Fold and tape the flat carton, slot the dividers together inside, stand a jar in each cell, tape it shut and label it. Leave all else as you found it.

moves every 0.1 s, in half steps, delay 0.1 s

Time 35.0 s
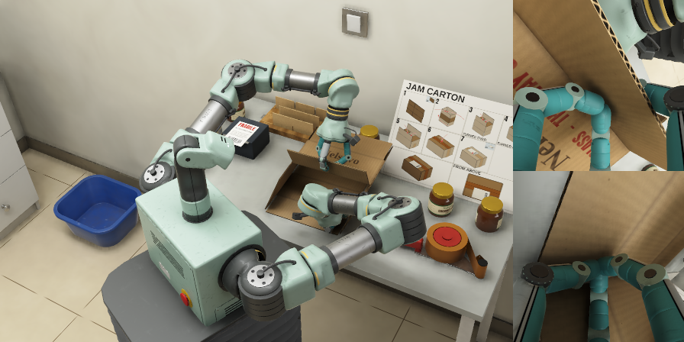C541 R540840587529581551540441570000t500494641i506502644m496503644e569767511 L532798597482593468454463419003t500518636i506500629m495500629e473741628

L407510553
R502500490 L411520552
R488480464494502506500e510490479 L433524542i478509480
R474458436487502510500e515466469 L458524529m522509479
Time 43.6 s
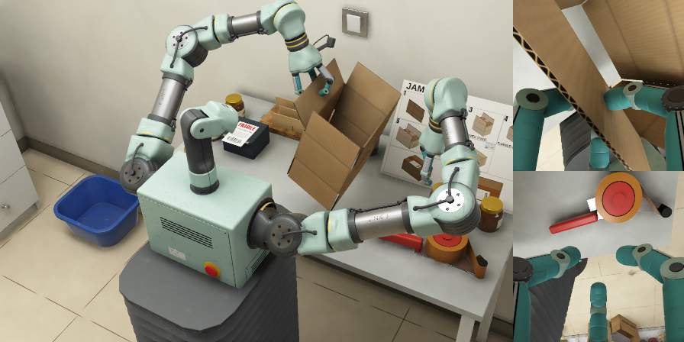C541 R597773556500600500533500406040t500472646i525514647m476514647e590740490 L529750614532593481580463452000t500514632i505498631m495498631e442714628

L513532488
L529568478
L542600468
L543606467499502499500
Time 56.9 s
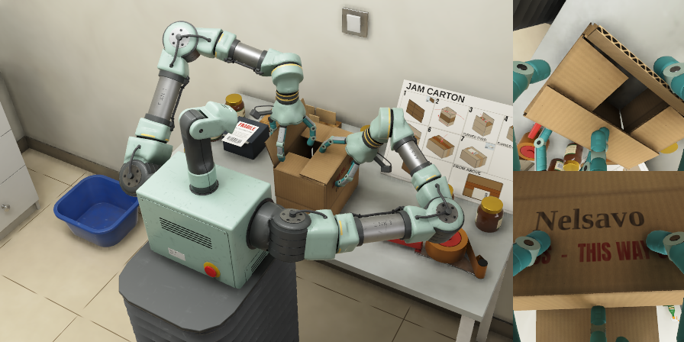C541 R543801600449581529420468449104t500442647i551529647m445531646e594781523 L508780601499600497440501580104t500564646i550471647m450471647e442707621

Ri499501500m508495500 L549518459500522500500t500462495i458524486m542524486
Ri498501500m508495500 L546536467t500500499i511494500m489494500
Ri496502500 L536552477t500509500m475486505
L526562484t500515500e542530501
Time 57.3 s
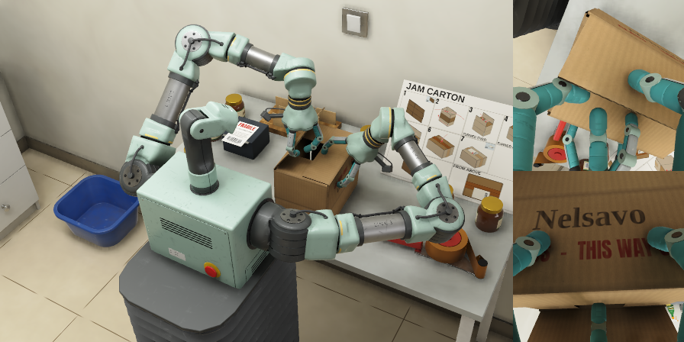C541 R543801600449581529420468449102t500442647i554527646m450529646e594781523 L516781595498600497452501588036t500541646i516491640m484491640e451708617

Ri494503501 L513566493t500506500i514492501m486492501
L503562497
Ri493504501m507496501 L497546503t500501500
Lt500499500
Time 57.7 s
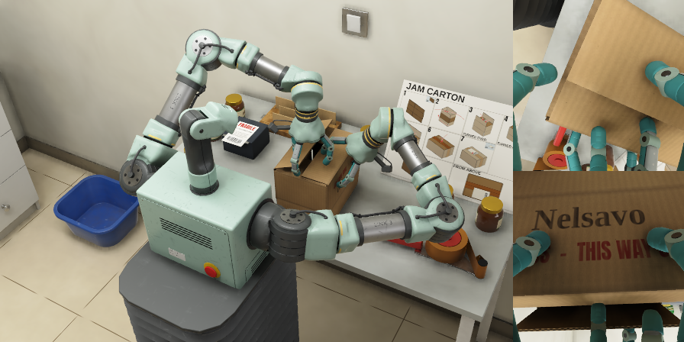C541 R543801600449581528420468449102t500442647i552528646m448530646e594781523 L519789592498600498453500588091t500557646i545474646m455474647e456711617

Lt500499501
Ri495503500m507496501 Lt500498501
hold
Lt500498501
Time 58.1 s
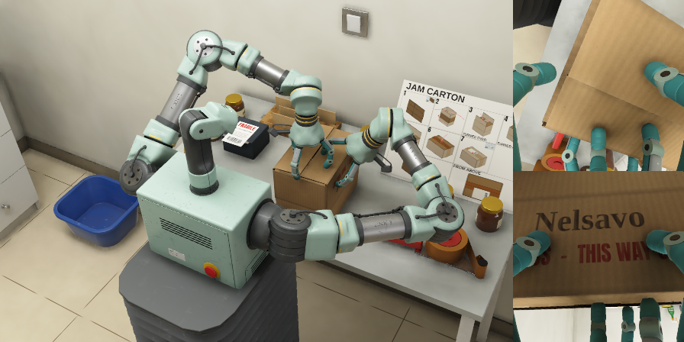C541 R543801600450582528420468449101t500442647i551529647m449529647e594781523 L519791593499600499453501588091t500556646i546474646m454474646e457712617

R503494497t500504500i494500500m504498500 Lt500497501m499500501
R524466485t500512500i489495500m501500500
R553434469499500496500m500500499 Lt500496500
R576416449499490482500i490493500m499501500
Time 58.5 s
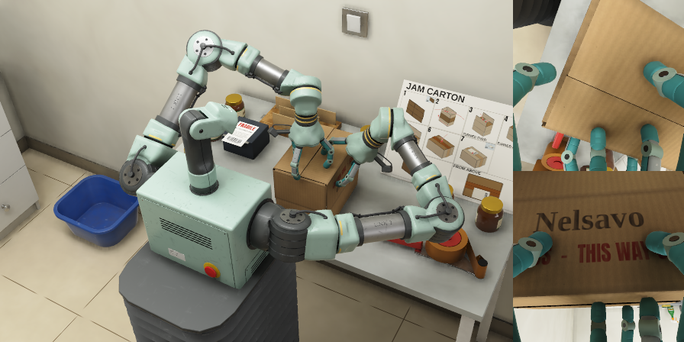C541 R543800600450582528420468449095t500446647i547528647m450529647e594780523 L519792593499600498453501588091t500555647i546474646m454473646e456712617

R589420431499478465500t500504500i496497500
R592454414495464446500t500504500i497497500 Lt500497500
R593494403493454435500i496497499m505497500 Lm499502501
R587534394487448435500t500514497i481489495m521487498 Lt500496500
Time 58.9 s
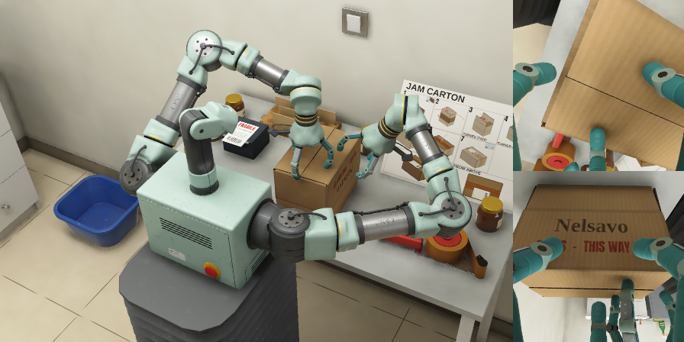C541 R557789591460588524421480442083t500455647i539523647m449530647e596769516 L519792593499600498453501588091t500554646i546474646m454472646e456712618

R583562393483446439500t500501500i499500500m506496500
R573584394481448449500i504502501m504497500 Lt500496501m499503501
R564598399480450456500m501499500
R554608406481454463500m503498500
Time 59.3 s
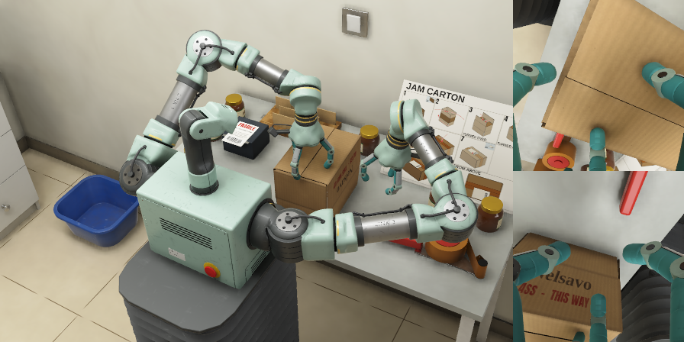C541 R571797574487599510436499423067t500460646i532519646m459523647e596762504 L519792593499600498454501589091t500554646i546474646m454472646e456712618

R543610417481460471500 Lm499504501
R527582441486472480500 Lt500495500
Rm501500500
hold
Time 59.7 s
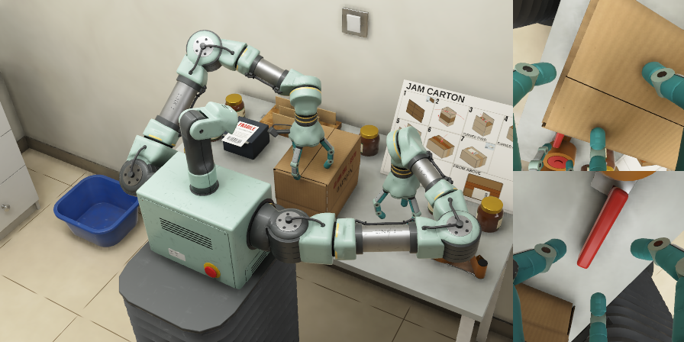C541 R579814560503600499455500411070t500457647i537521647m462521646e595766494 L519791593499600498454501589091t500554647i546474646m454473647e456712618

R500502497 Lm499504501
Lt500495500
Lm499505501
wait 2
R499498501 Lm499505501
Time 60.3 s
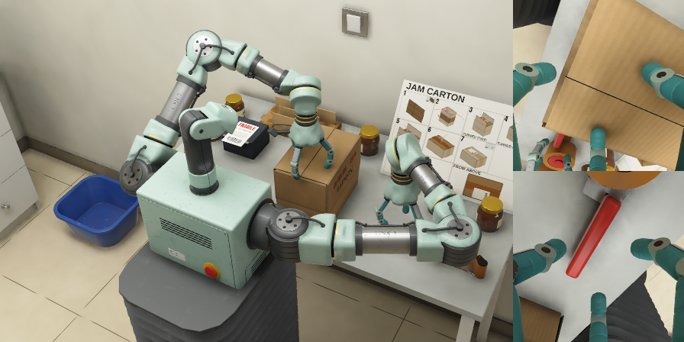C541 R580816559505600498458500409070t500457647i537521647m462522646e595766493 L519791593500600498454501589090t500553647i546474646m454473647e456712618

hold
Lt500495499
R499498501 Lm499506500
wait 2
R499540501
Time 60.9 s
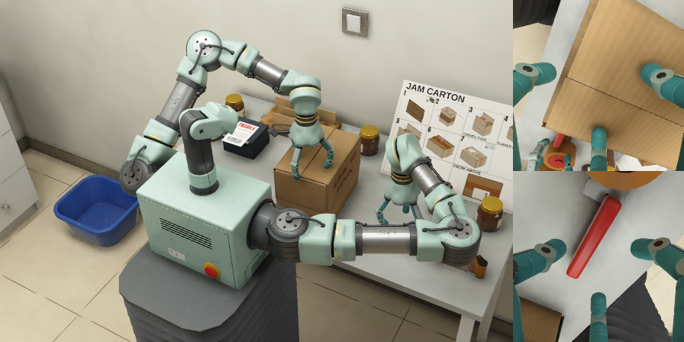C541 R580816559505600498458500409070t500457647i537521647m462522646e595766493 L519792593500600498454501589089t500552646i546474646m453474647e456712618

R499580499 Lm500504501
R499604499500498500500 Lt500497501
R499602499 Lm501503501
R497590500
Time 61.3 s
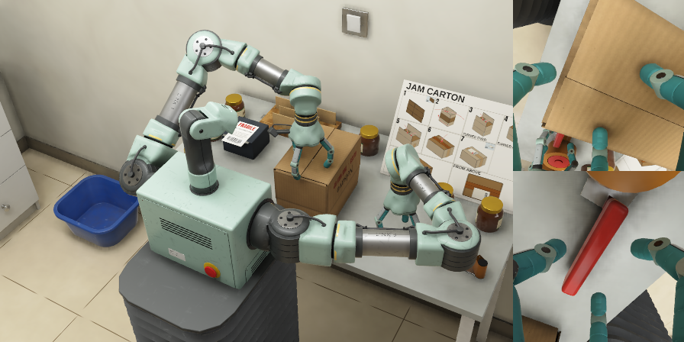C541 R581827559505600498458500409070t500457647i537521647m462522646e595770493 L519791593500600498454501589089t500552646i546474646m453475647e456712618

R497578500 Lt500498501
R496554498 Lm501502500
hold
hold
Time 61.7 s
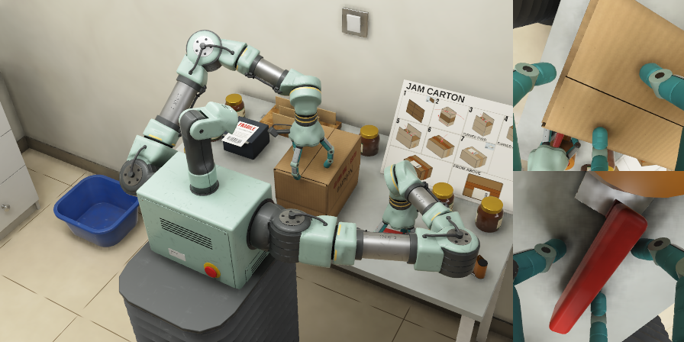C541 R580839559505600498458500409070t500457647i537521647m463522646e595775493 L519791593499600498453501589089t500552647i546474646m453475647e456712618

Lt500499500m502501501
hold
hold
R500500500t500504501i499500501m500500502 Lm502500501
Rt500522503i495498504m506496505 Lt500500499
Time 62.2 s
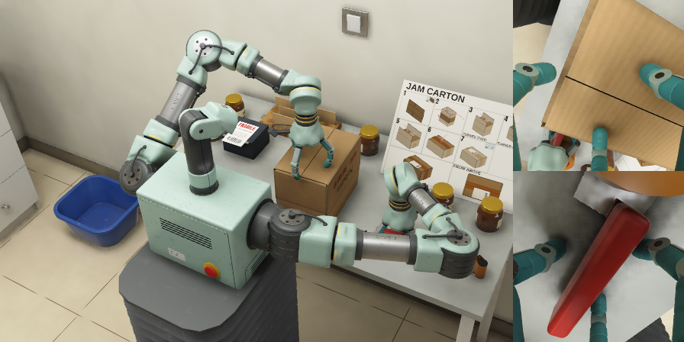C541 R580840559504600498458500409070t500457647i537521647m463521646e595776492 L519792593500600498453501588089t500552647i546474646m453475646e456712618

Rt500544500i484494508m511493509
Rt500560490i478492508m518489508 Lt500501500m503500501
Rt500555482i479492505m517489506
Rt500544479m515488502 Lm503499501
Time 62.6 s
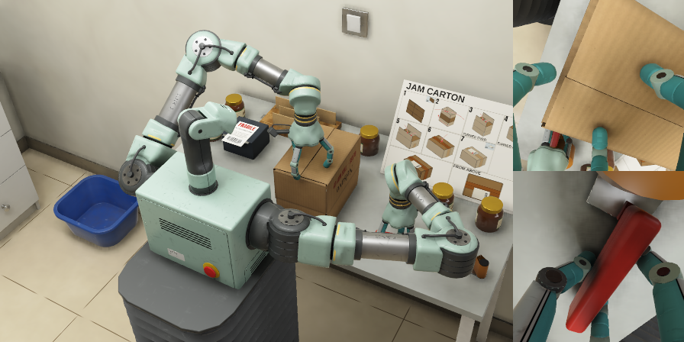C541 R580838560503600499459501409040t500490653i527522656m467523655e595775492 L519792593500600498453502588089t500552646i546474646m453475647e456712618

Rt500540478m515487500 Lt500501501
Rt500535481i484484497m517486498
Rt500523488i447458464m561459460 Lt500502501m503498501
Rt500518486i440451404m567455398
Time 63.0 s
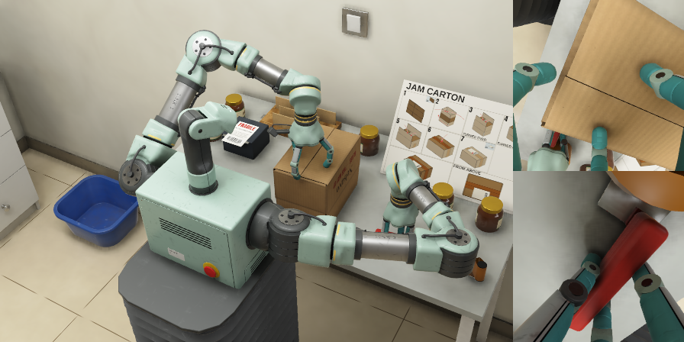C541 R580837560503600500459502409038t500494653i520528657m468525657e595775492 L519791593500600498453501588089t500552647i546474646m454475647e456712618

Rt500510485i474468370m539471368
Rt500513482i502485372m508488369
Ri510493384m504509381 Lt500502500m503497500
Rt500515489i518502391m495518396 Lm503496500
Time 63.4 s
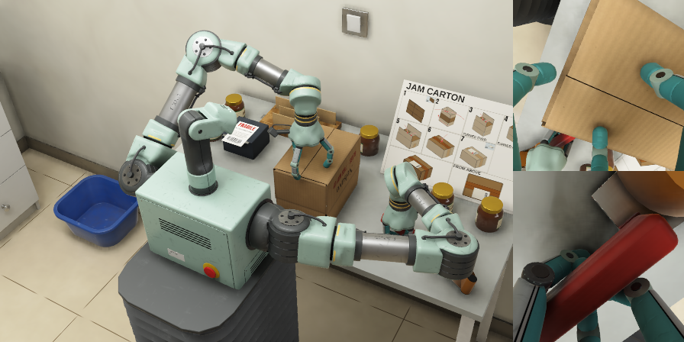C541 R580840558504600499459500409031t500493644i472490607m525478590e595776491 L519791593500600498453501588089t500552647i546474646m454475647e456712618

Rt500503495i536518429m461525448
Ri538522432m457528450 Lt500502500
Rt500502497i543524433m454528449 Lm502496501
Rt500500501i543526433m452528448
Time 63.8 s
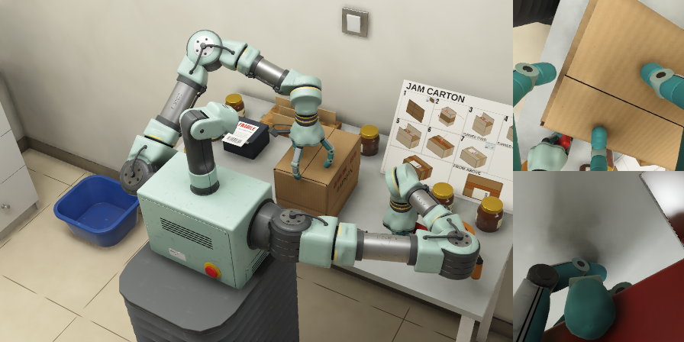C541 R580841559503600499458500409027t500500636i475487589m530479569e595776492 L519792593500600498453501588089t500552647i546474646m455474646e456712618

Ri543525433m449529448
R497470500i542526433m451529448
R497424500m452527448
R496380504499500499500i541527433m450528449 Lt500503500m502495501
R493350513500498500500t500501499m449527450
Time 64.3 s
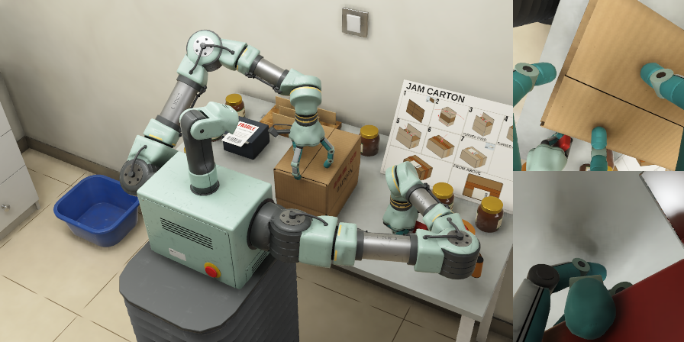C541 R580838559503600499458500409027t500500637i475487589m530479569e595775492 L519792593500600498453501588089t500552647i546474646m455474646e456712618

R484344527501494504500t500500499i540527433m451527449
R475344543504488513500t500501499i540527432m452525449 Lm501495500
R469348557507486519500t500499501m449527451
R463350569509484524500t500499500i538528432m451526450
